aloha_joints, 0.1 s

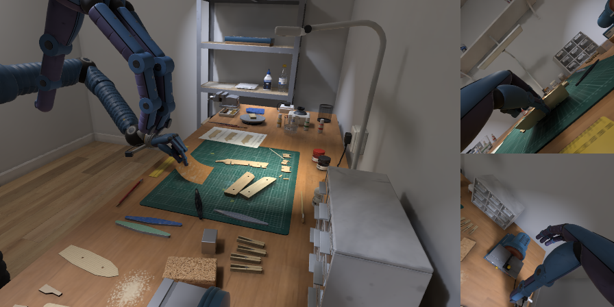R joints 112 30 -70 84 -111 95 -130, 853 -118 417, 0 0 -100, 100 0 0, 116, tips 15 -27 139, 23 111 142, 6 111 142, -11 111 137. L joints 59 94 -75 124 -50 -31 132, 663 511 43, 76 -12 -64, -63 10 -77, 0, tips 16 -29 145, 15 -43 143, 7 -38 71, -10 -36 58. Torso joints 221. Camera 1058 -362 499, -23 89 -40, 96 27 4
[1.030, 1.637, -1.316, 2.166, -0.868, -0.544, 2.302, 0.00, 0.016, -0.029, 0.145, 0.015, -0.043, 0.143, 0.007, -0.038, 0.071, -0.010, -0.036, 0.058, 1.962, 0.525, -1.221, 1.471, -1.945, 1.654, -2.276, 1.00, 0.015, -0.027, 0.139, 0.023, 0.111, 0.142, 0.006, 0.111, 0.142, -0.011, 0.111, 0.137, 0.221]

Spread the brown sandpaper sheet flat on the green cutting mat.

[1.017, 1.642, -1.331, 2.168, -0.909, -0.560, 2.334, 0.00, 0.016, -0.041, 0.144, 0.018, -0.031, 0.137, 0.007, -0.037, 0.068, -0.010, -0.035, 0.058, 1.962, 0.525, -1.222, 1.471, -1.945, 1.654, -2.276, 1.00, 0.015, -0.027, 0.139, 0.023, 0.111, 0.142, 0.006, 0.111, 0.142, -0.011, 0.111, 0.137, 0.221]
